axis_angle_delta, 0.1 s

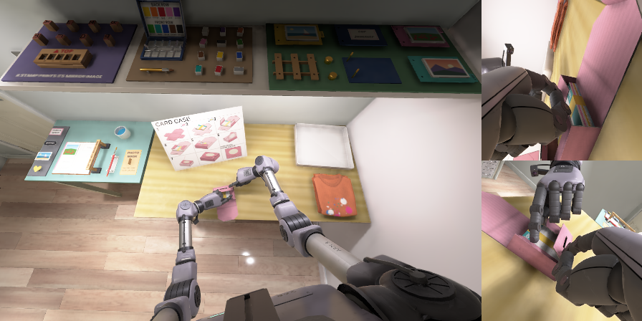R 432 -66 25, 1 24 -97, 4 97 24, 0, tips 33 78 94, 27 112 121, 5 40 64, -11 38 58, -27 36 55. L 396 62 19, 57 -36 -74, 23 93 -27, 0, tips 33 -79 94, 26 -110 121, 5 -40 64, -11 -38 58, -27 -36 55. Base. Camera 215 -13 928, 36 -9 -93, -24 -97 0

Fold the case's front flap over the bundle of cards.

right position: -0.2 -0.5 -0.9; rotation: -0.70 0.30 0.64 0.3; thumb: 0.0 -0.1 0.0; index: 0.0 -0.1 0.0; middle: 0.0 0.0 0.0; ring: 0.0 0.0 0.0; little: 0.0 0.0 0.0
left position: -0.2 0.1 -0.7; rotation: 0.99 -0.11 0.07 2.0; thumb: 0.0 0.1 0.0; index: -0.1 1.1 0.3; middle: 0.0 0.0 0.0; ring: 0.0 0.0 0.0; little: 0.0 0.0 0.0
base: 0.0 0.0 0.0
